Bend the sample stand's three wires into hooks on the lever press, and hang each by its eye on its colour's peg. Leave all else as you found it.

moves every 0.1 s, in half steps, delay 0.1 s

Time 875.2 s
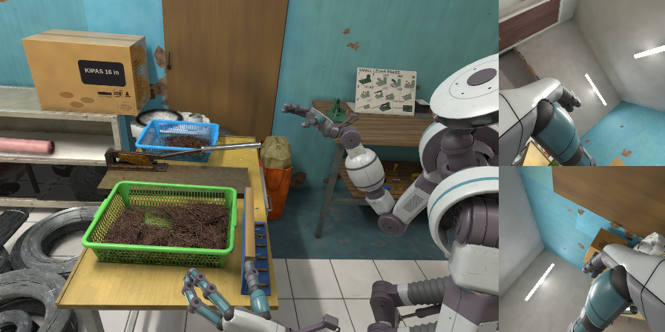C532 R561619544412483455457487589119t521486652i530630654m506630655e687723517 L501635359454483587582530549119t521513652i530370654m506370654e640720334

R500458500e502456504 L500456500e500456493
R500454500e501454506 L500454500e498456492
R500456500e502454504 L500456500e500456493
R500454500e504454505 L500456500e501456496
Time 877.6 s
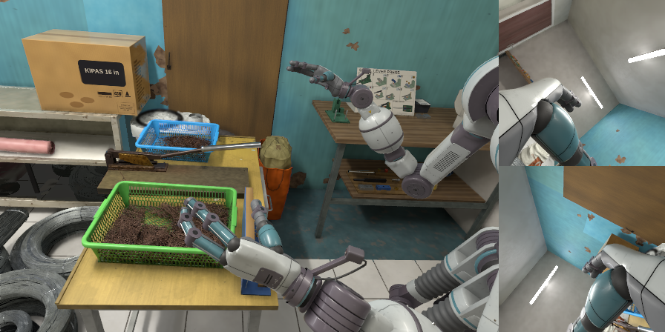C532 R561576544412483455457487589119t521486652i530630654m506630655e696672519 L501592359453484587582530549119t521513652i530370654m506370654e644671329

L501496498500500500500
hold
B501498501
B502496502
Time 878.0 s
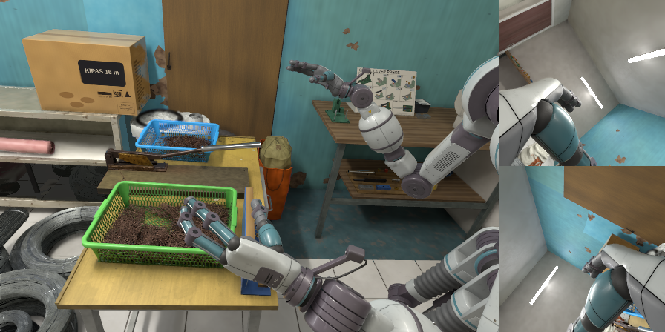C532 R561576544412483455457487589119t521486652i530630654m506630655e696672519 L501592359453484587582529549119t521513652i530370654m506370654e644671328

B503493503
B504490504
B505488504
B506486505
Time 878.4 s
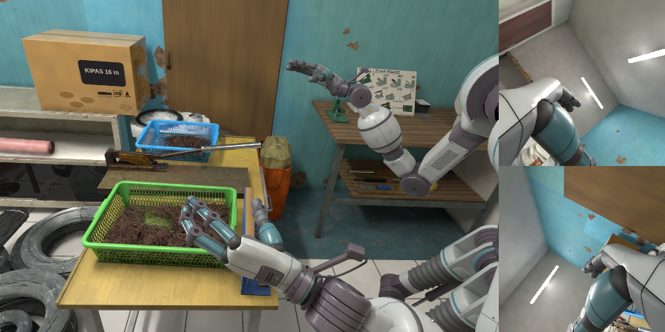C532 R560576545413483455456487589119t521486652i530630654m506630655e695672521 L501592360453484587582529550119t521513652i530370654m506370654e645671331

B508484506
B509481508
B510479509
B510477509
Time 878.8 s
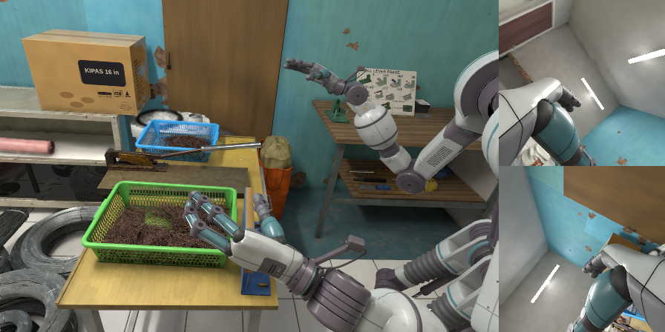C532 R558576550413483453455487588119t521486652i530630654m506630655e693672529 L502592364451484586581529551119t521513652i530370654m506370654e646671337

B511475510
B512473511
B513471512
B514470512
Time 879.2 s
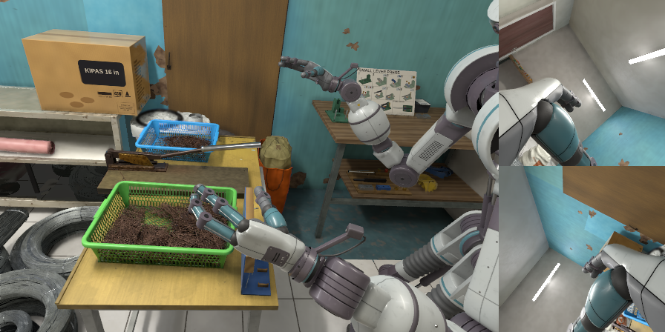C532 R554576557415483451452487587119t521486652i530630654m506630655e690672540 L504592370449484584579529554119t521513652i530370654m506370654e648671347

B515468513
B515467514
B516465514
B517463515
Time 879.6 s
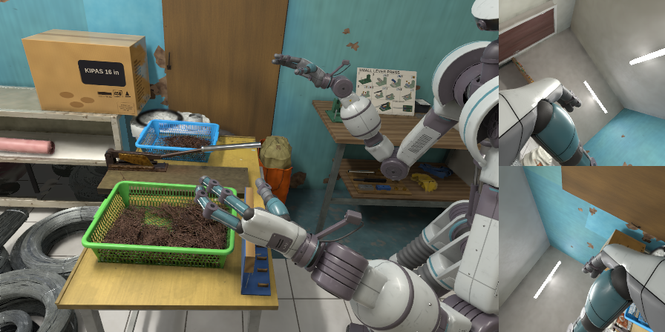C532 R548576567417483448449487585119t521486652i530630654m506630655e685672554 L505592377446484583577529556119t521513652i530370654m506370654e650671359

B518462515
B518461516
B518460516
B518459517
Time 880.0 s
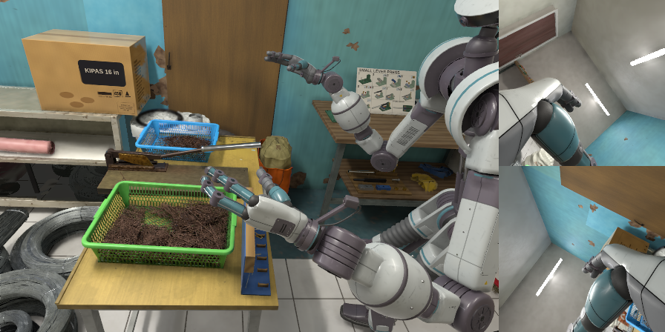C532 R541576577419483444445487583119t521486652i530630654m506630655e678672570 L506592386442484580575530560119t521513652i530370654m506370654e652671375

B519459517
B519458517
B520457517
B520457517
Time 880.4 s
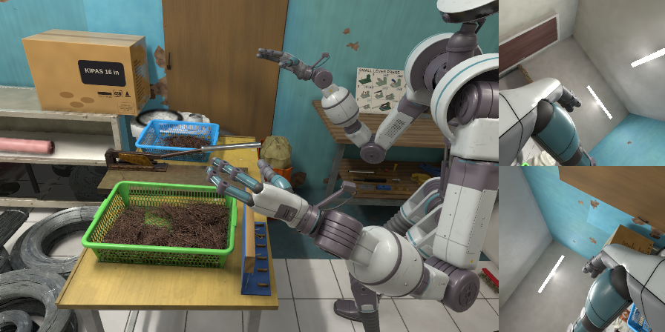C532 R533576588422483440442487580119t521486652i530630654m506630655e670672588 L507592396439484577572530563119t521513652i530370654m506370654e653671391

B520457517
B520457517
B520457518
B520457518
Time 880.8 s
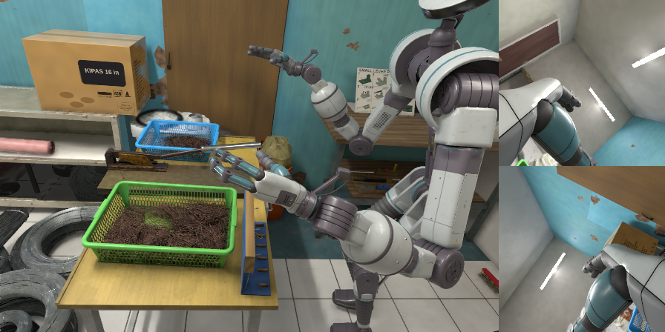C532 R524576600425483436438487577119t521486652i530630654m506630655e661672606 L507592407435484574569530566119t521513652i530370654m506370654e654671409

B519457517
B519458517
B519459517
B519459517
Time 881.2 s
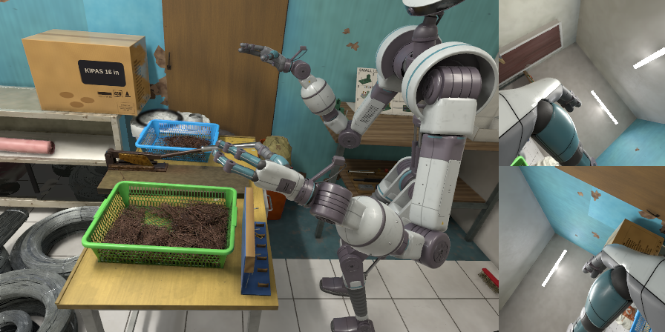C532 R514576611428483433434487574119t521486652i530630654m506630655e651672624 L507592417431484571565530570119t521513652i530370654m506370654e654671426

B519460516
B518461515
B517462515
B516463515
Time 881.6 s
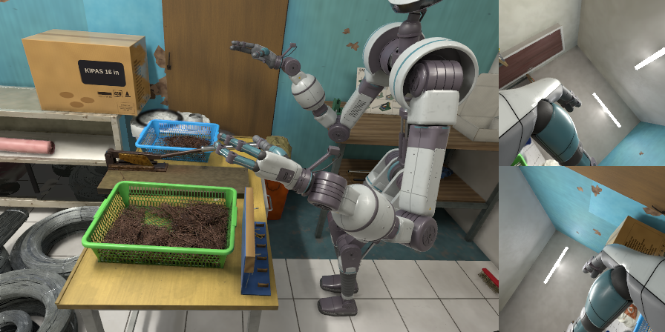C532 R505576621431483430431487571119t521486652i530630654m506630655e641672640 L507592426428484568562530573119t521513652i530370654m506370654e652671443

R501498498 B516465515
B516467514
B515468513
B514469512
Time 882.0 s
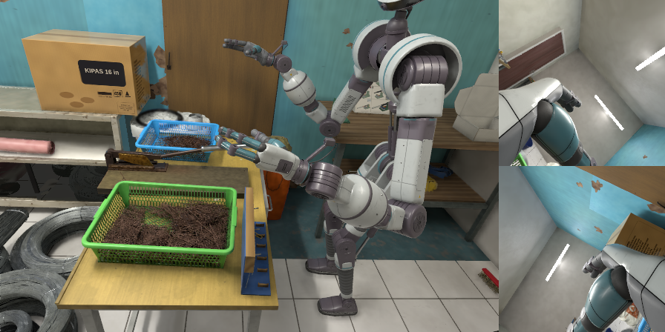C532 R496576629434483427428487568119t521486652i530630654m506630655e631672653 L506592435425484565559530575119t521513652i530370654m506370654e651671457

B513471511
B512473510
B511475510
B510478509
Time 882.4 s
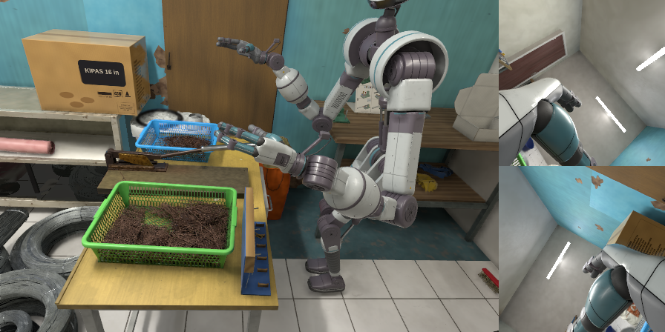C532 R489576636436483425426487566119t521486652i530630654m506630655e623672664 L505592442423484562556530577119t521513652i530370654m506370654e649671469

B509480509
B508482508
B508483507
B507486505
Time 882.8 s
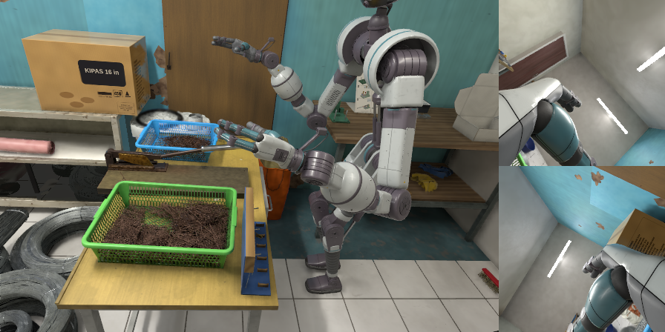C532 R483576640438483423424487564119t521486652i530630654m506630655e616672672 L504592447422484560554529579119t521513652i530370654m506370654e648671477

B505488504
B504491504
B503493503
B502496502
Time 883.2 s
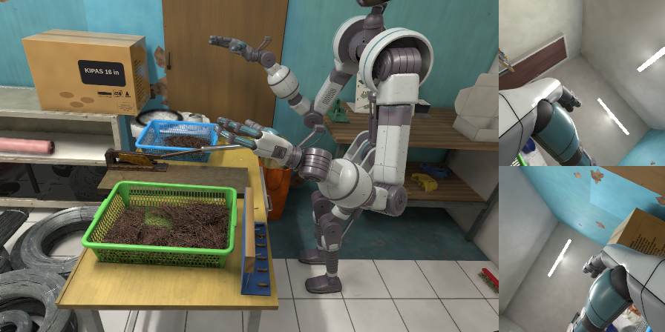C532 R480576643439483422423487563119t521486652i530630654m506630655e613672677 L503592450421484559553530579119t521513652i530370654m506370654e646671482

hold
hold
hold
hold
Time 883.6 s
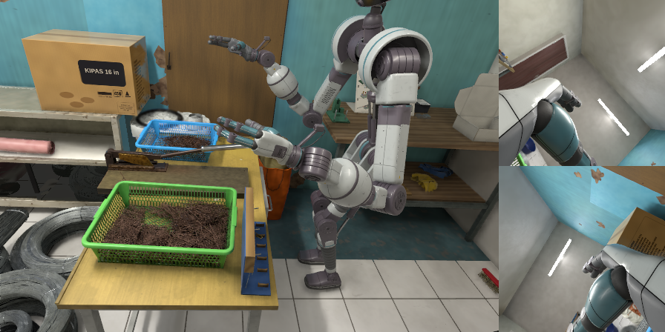C532 R479576643440483422423487562119t521486652i530630654m506630655e612672678 L504592450421484559553530579119t521513652i530370654m506370654e646671483

hold
hold
Lt504498501i500497499
Lt538475503i501488495m500491499
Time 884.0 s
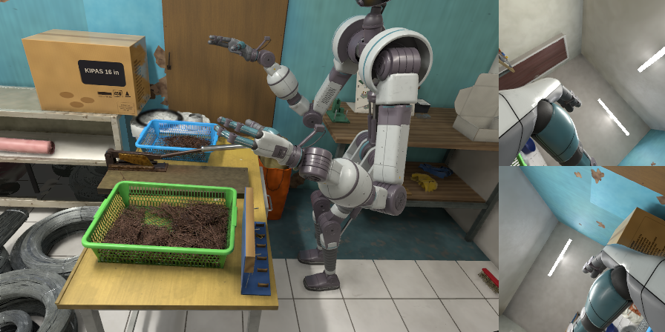C532 R479576643440483422423487562119t521486652i530630654m506630655e612672677 L504592450421484559553530579119t521513652i530370654m506370654e646671483

Lt569438489i504470484m500478495
Lt568405464i506462474m500459486
Lt526393444i506467473m501453475
Lt484415450m501466477
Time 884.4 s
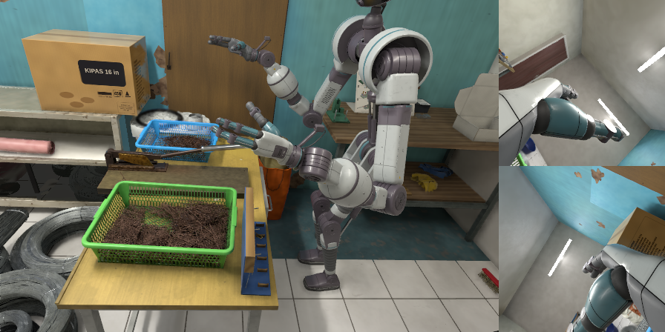C532 R479576643440483422423487562119t521486652i530630654m506630655e612672677 L504592450421484559553529579093t590458642i534342639m506346650e646671483

Lm500484486
Lt486487494i501500500m500498498
Lt494503507i501509509m500521515
Lt492513516i502521518m500590525
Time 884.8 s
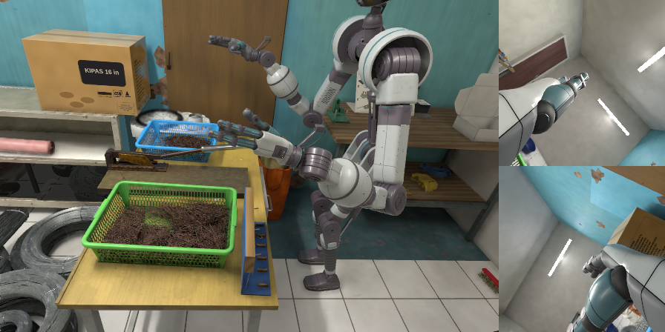C532 R479576643440483422423487562119t521486652i530630654m506630655e612672677 L504592450421484559553529579036t578375593i537324621m506313628e646671483

Lt481520520i503525520m501629481
Lt470522515i502528518m501605436
Lt477516508m501548435
Lt487508502i500512506
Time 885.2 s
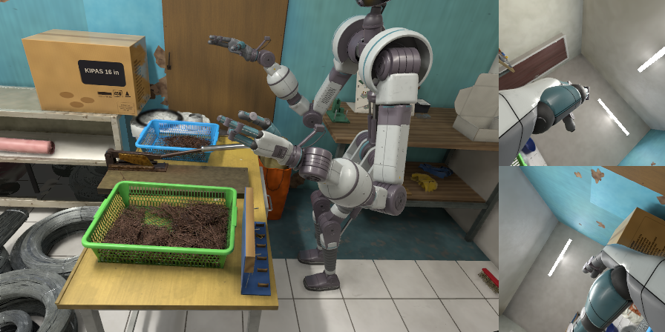C532 R479576643440483422423487562119t521486652i530630654m506630655e612672677 L504592450421484559553530579000t558394615i540351644m507443617e646671483

Lt496504501i500505502m500501492
Lt499503502m500499493
R499500497497498498500t500503501i500497501m500497500 L507504497497500498500t500502500
R501502491492494494500t500506501i500494501m500493500 L520514489492498494500
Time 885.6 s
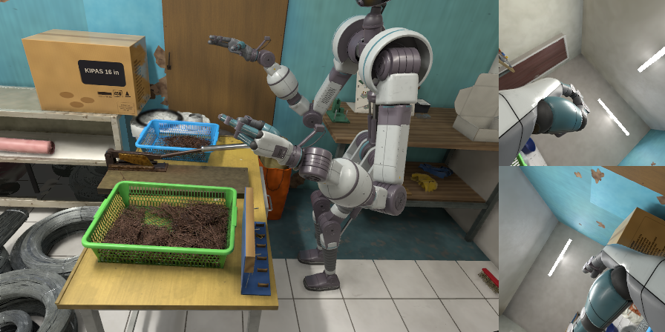C532 R479576643440483422423487562119t521486652i530630654m506630655e612672677 L504592450421484559553530579000t544403617i540364650m507451583e646671483

R503504485484490492500t500509501i500491501m500490500 L538530480485498487500
R504506476477484487500t500510500i500490500m500490500 L555544472477498480500
R505506472474480482500t500510500i500490500m500490500 L566554467471496475500
R505506472470480480500t500502500i500499500m500499500 L568558464469496474500
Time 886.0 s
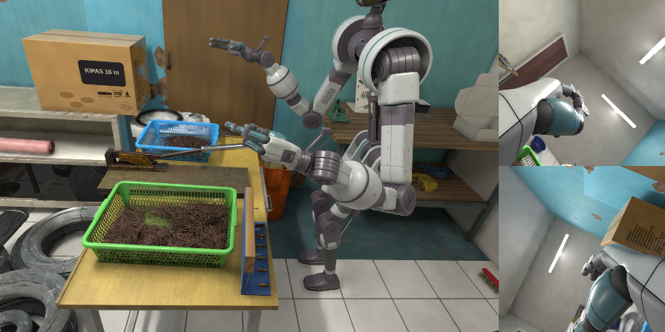C532 R480576640444478420418498558103t522496653i530619655m506620654e611673676 L510598447419497559555533577000t545404617i540364650m507450580e656668479

R502510475470482480500t500511501i500494501m500495500 L565562464470498473500
R502512475470482480500t500504500i500498500m500498500 L564564466471498471500
R504512476471482478500m500495500 L563566468471498471500
R504510476470482477500i500499499 L563568468471500471500
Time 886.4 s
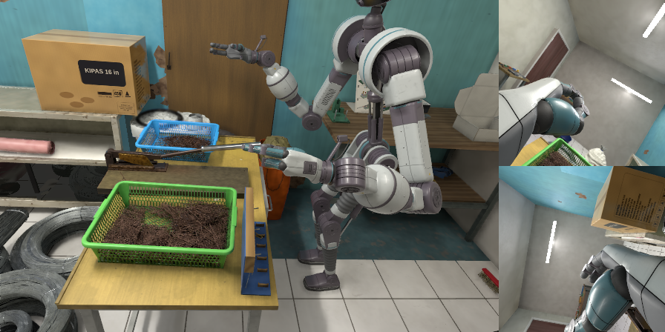C532 R481578635451469419413521544087t522506654i530612655m506614654e610674671 L524611440420524555559538571000t545404617i540364650m507450580e674661474

R506510477470484477500t500507500i500498500m500497500 L562568469471500471500
R503512478471486475500t500499500i500499500m500499500 L560570468471500471500
R503514478472486476500t500498500e497504483 L559572470473500469500
R505512479472486476500e503496514 L559574470473500469500
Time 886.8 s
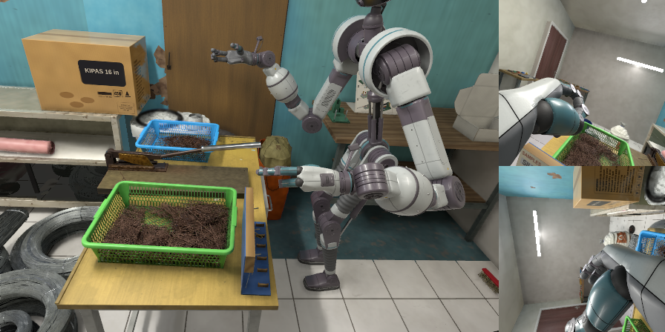C532 R482580630454459421414543527082t522508653i530611655m506611655e609675665 L537626433427549547567539564000t545404617i540364650m507450580e689653471

R505516479472486474500e503498514 L558574472474502470500
R505514482472486474500e499500494 L557574473474502470500
R503518481472486474500 L555580472474502468500
R505514479472488474500e502500501 L553580471474502468500
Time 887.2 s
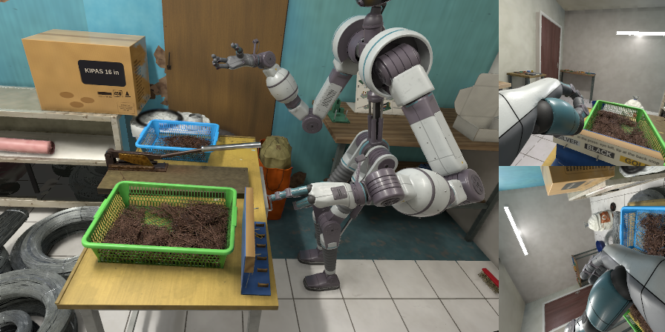C532 R483582626454452426422562509086t522504653i530611655m506611655e609675665 L549642427439571536575535557000t545404617i540364650m507450580e700645470

R505518479473488472500e505496521 L552582473476504467500
R504518483475490473500e504498512 L551582474476504467500
R506520485473490472500e501502488 L552582477476504467500
R505522482474490470500e500504483 L551586474476504467500
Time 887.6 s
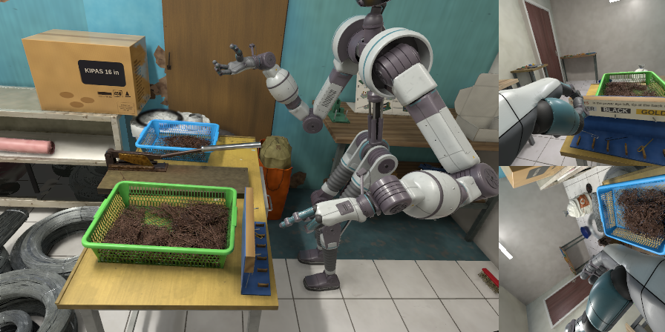C532 R483585622450446432435575489086t522504653i530611655m506611655e610675665 L560660420458588523583527549000t545404617i540364650m507450580e707638467

R506520480474490470500e503498514 L547582474477504470500
R506518480476490472500e503494524 L542574478479506471500
R507524483475490469500 L535562485482504476500
R507522486475492469500 L527546489486504481500
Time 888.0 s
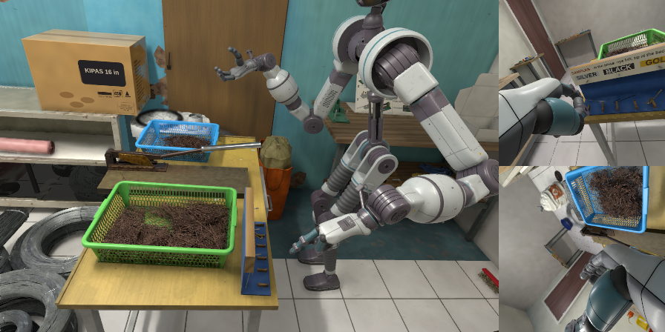C532 R484590619443446439453583471086t522504653i530611655m506611655e611675666 L571677415478597509589516543000t545404617i540364650m507450580e711633465

R507524483476492467500e502502494 L517532492492502487500
R508522481478492468500e503496524
R508522481478492468500e503496524 L501502498
R508526484476494467500e503502502
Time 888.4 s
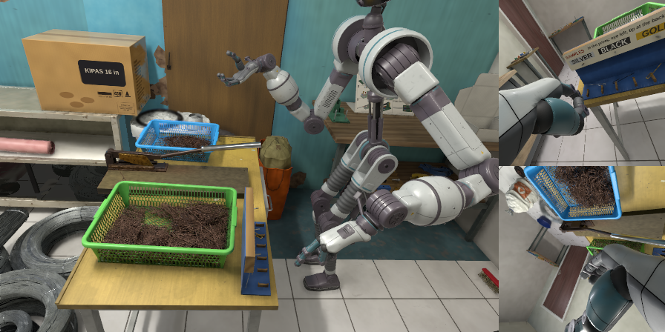C532 R485594616434449445474585454086t522504653i530611655m506611655e611675665 L575684413488599503591510541000t545404617i540364650m507450580e711631464

R508524484476494467500e501504481
R511524481479494467500
R511522481479494467500e499500497
R511526483479496467500e504496527
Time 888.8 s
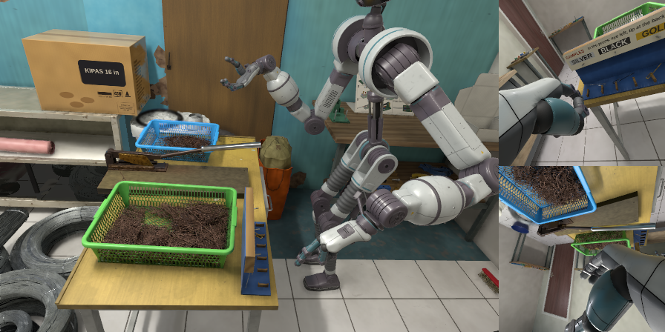C532 R487600612425457450495579440086t522504653i530611655m506611655e612676663 L575684413488599503591510541000t545404617i540364650m507450580e711631464

R513526485480496465500e504496527
R515526486480496465500
R514524483480496465500
R513528480480496465500
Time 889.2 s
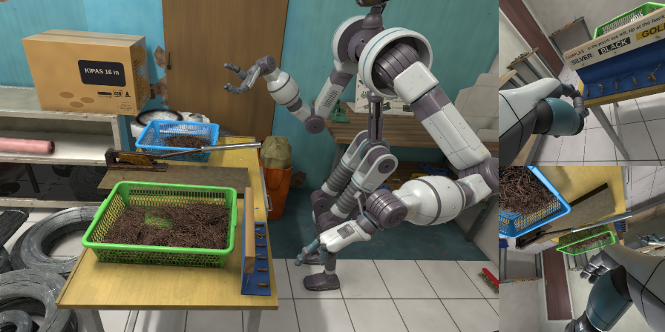C532 R489605609417469453515568429086t522504653i530611655m506611655e613676666 L575683413488599503591510541000t545404617i540364650m507450580e711631464

R515526481481496463500
R516526484481496463500e501498513
R517526485483496464500e501492534
R517526485484498463500e503494524
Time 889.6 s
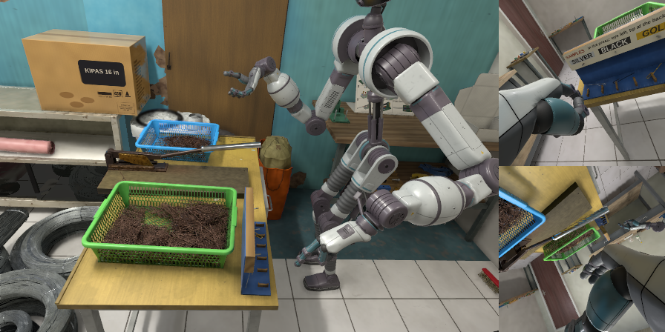C532 R492611606412485455532552421086t522504653i530611655m506611655e613676664 L575684413488599503591510541000t545404617i540364650m507450580e711631464

R519526486484498463500e501500498
R520524482484498463500
R520528482484498463500
R520522485485498461500
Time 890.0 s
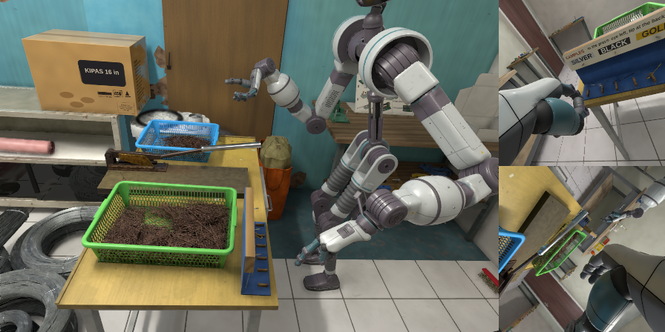C532 R496618603411503455544532416086t522504653i530611655m506611655e614676665 L575684413488599503591510541000t545404617i540364650m507450580e711631464

R521524487485500461500
R522524486487500462500
R523524484487500462500e503494524
R523522484488500461500e501492537
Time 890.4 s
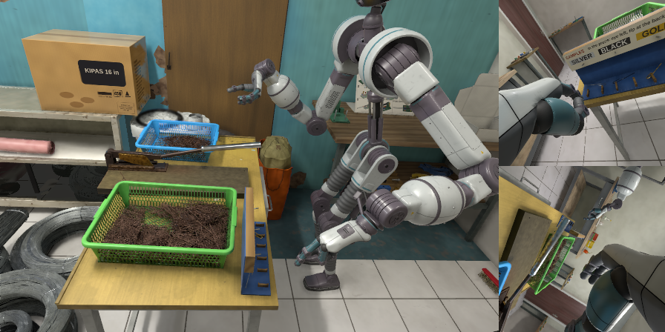C532 R500623600414522454549511414086t522504653i530611655m506611655e615677663 L575684413488599503591510541000t545404617i540364650m507450580e711631464

R522522489488500461500
R523522487488500461500
R523520487490500462500
R525520485490500462500
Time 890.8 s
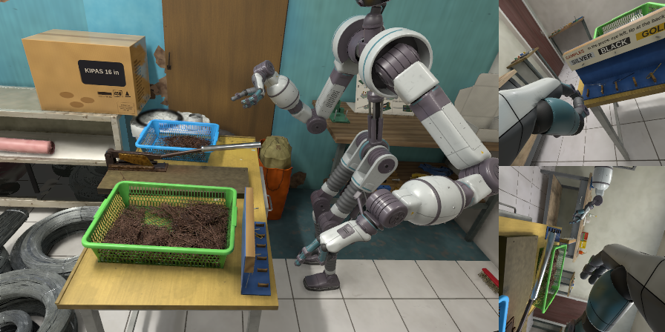C532 R505629597423540451549489413086t522504653i530611655m506611655e615676667 L575684413488599503591510541000t545404617i540364650m507450580e711631464

R526520486490502462500
R527520489491502460500
R527518489491502460500
R524516490491502460500e500504486
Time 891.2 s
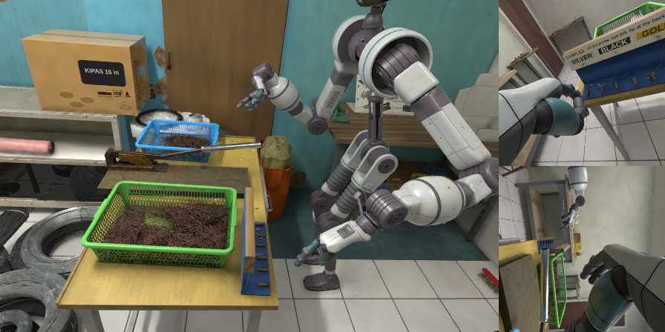C532 R511634594435557449542471414086t522504653i530611655m506611655e616676665 L575684413488599503591510541000t545404617i540364650m507450580e711631464

R525516488494502459500e501504484
R525514488494502459500e500502486
R525514488494502459500e502498508
R526516491494504459500e502492540
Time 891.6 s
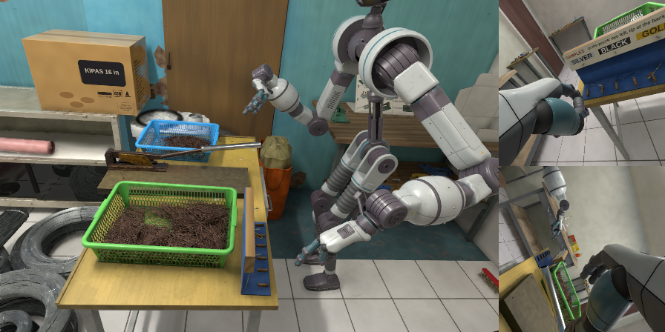C532 R517637591452570447530456415086t522504653i530611655m506611655e616677662 L575684413488599503591510541000t545404617i540364650m507450580e711631464

R524514492495504461500e500492539
R526512494495502461500e503496514
R526512491495502461500
R525512488496504459500
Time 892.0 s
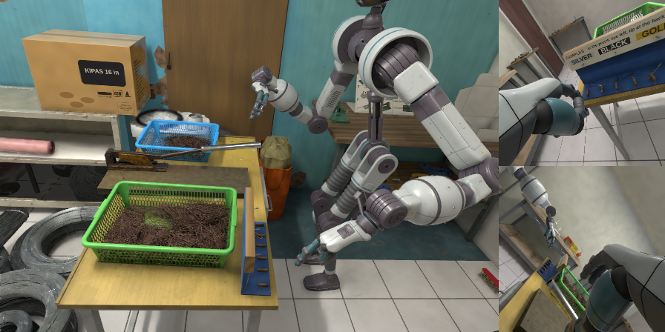C532 R523641590472578445514446417086t522504653i530611655m506611655e617676667 L575684413488599503591510541000t545404617i540364650m507450580e711631464

R524512490498504460500 L500502500
R522508493498504464500
R518506495497502472500
R512506496497502479500
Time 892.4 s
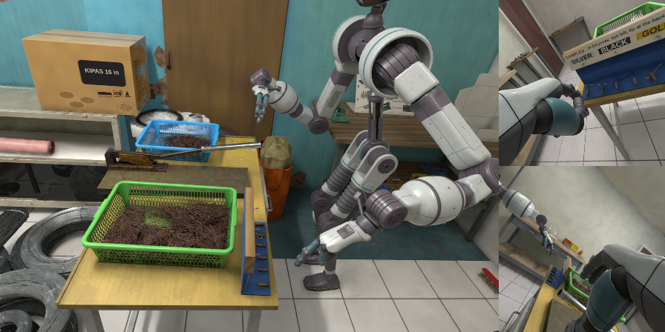C532 R529643588492582444496443418086t522504653i530611655m506611655e617676666 L575684413488599503591510541000t545404617i540364650m507450580e711631464

R507504497500502486500
hold
hold
R502500501
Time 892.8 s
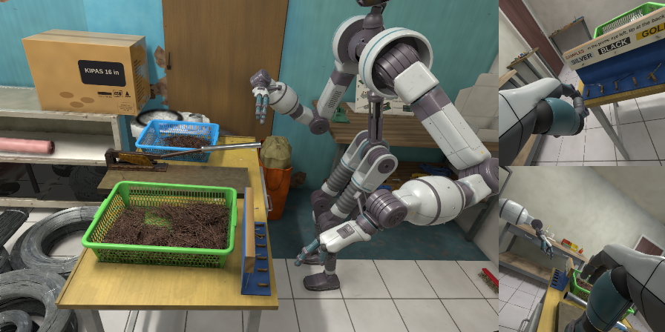C532 R531644587501582443489444418086t522504653i530611655m506611655e618676666 L575684413488599503591510541000t545404617i540364650m507450580e711631464

hold
hold
hold
L487504501500494500500
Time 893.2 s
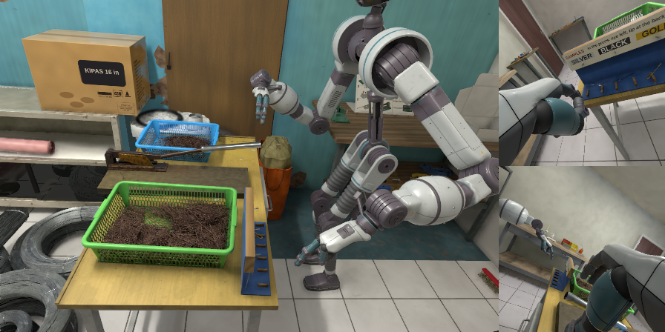C532 R531644587501582443489444418086t522504653i530611655m506611655e618676666 L575684413488599503591510541000t545404617i540364650m507450580e711631464

L473510504500486500500
L458514505500478500500
L449516507500472500500
L441518508500468500500
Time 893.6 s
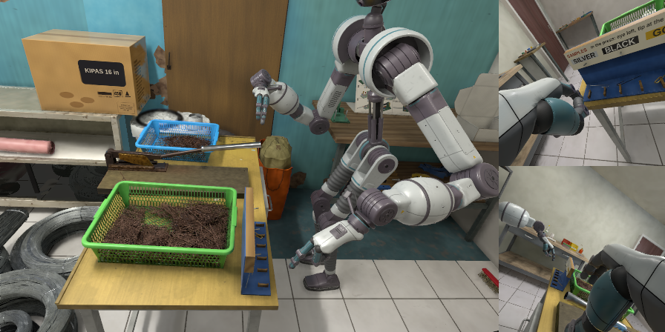C532 R531644587501582443489444418086t522504653i530611655m506611655e618676666 L569686413487599502586510551000t545404617i540364650m507450580e707637466

L437518508498466499500
L433520506497466501500
L433518506497466501500
L441518506498468499500
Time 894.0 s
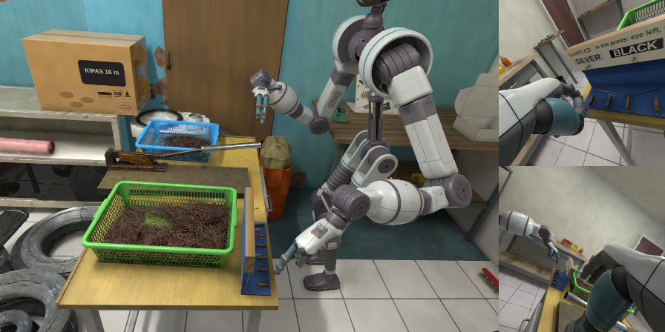C532 R531644587501582443489444418086t522504653i530611655m506611655e618676666 L557690415487599499571510569000t545404617i540364650m507450580e692652473

L449514504498474499500
L459514504498480499500
L470510501498486499500
L484504502500492500500
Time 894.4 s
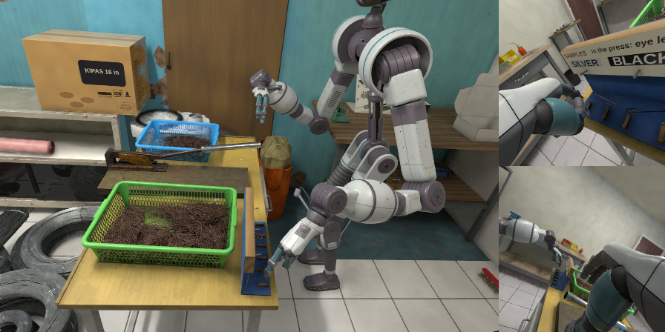C532 R531644587501582443489444418086t522504653i530611655m506611655e618676666 L547693415488599497558510581000t545404617i540364650m507450580e676663479

hold
L500500500
hold
hold
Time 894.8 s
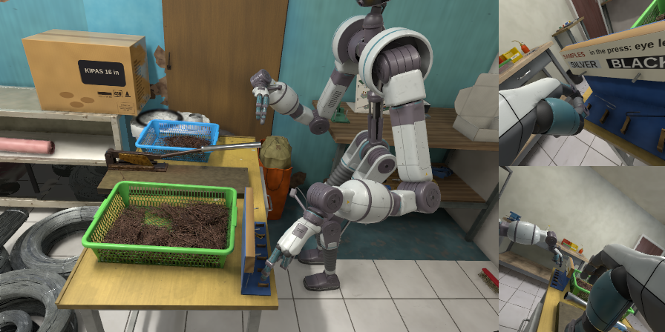C532 R531644587501582443489444418086t522504653i530611655m506611655e618676666 L546693415488599497556509582000t545404617i540364650m507450580e673664480

L487502515500492500500
L475506534500482500500
L461508554497474501500
L455510559497470501500
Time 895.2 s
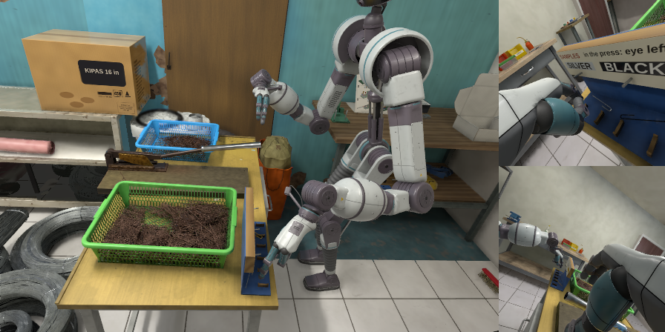C532 R531644587501582443489444418086t522504653i530611655m506611655e618676666 L543694419488599496550509586000t545404617i540364650m507450580e670667483

L456512557498472499500
L463516547500478500500
L474524531500486500500
L485530514
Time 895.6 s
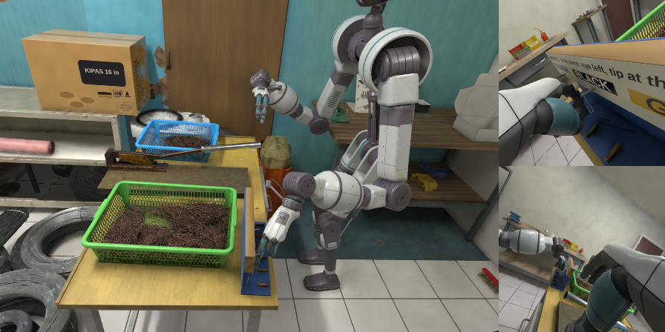C532 R531644587501582443489444418086t522504653i530611655m506611655e618676666 L535697430488599493534510594000t545404617i540364650m507450580e657674496

L493530503e499502502
L497524501
L500514500
hold
